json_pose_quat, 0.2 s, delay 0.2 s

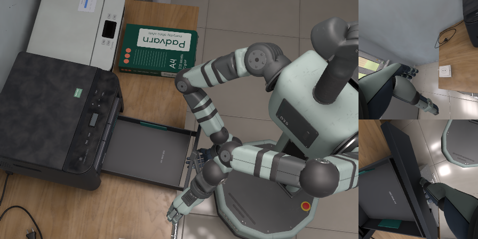R 355 -224 802, 85 -50 -16, -15 6 -99, 0, tips 45 83 67, 20 58 101, 5 56 106, -12 64 104. L 540 -33 1150, 0 0 -100, -100 0 0, 81, tips 13 10 103, 18 -89 104, 3 -89 105, -11 -90 102. Camera 751 200 2501, -25 -31 -92, -78 62 1
{"right": {"position": [0.355, -0.224, 0.802], "rotation": [0.315, -0.387, 0.655, -0.567], "gripper": 0.000, "thumb": [0.045, 0.083, 0.067], "index": [0.020, 0.058, 0.101], "middle": [0.005, 0.056, 0.106], "ring": [-0.012, 0.064, 0.104]}, "left": {"position": [0.540, -0.033, 1.150], "rotation": [0.000, -0.707, 0.707, 0.002], "gripper": 0.081, "thumb": [0.013, 0.010, 0.103], "index": [0.018, -0.089, 0.104], "middle": [0.003, -0.089, 0.105], "ring": [-0.011, -0.090, 0.102]}}

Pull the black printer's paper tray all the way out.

{"right": {"position": [0.341, -0.213, 0.783], "rotation": [0.319, -0.399, 0.659, -0.552], "thumb": [0.056, 0.075, 0.072], "index": [0.024, 0.087, 0.102], "middle": [0.005, 0.091, 0.108], "ring": [-0.015, 0.087, 0.103]}, "left": {"position": [0.537, -0.032, 1.151], "rotation": [0.000, -0.707, 0.707, 0.001]}}
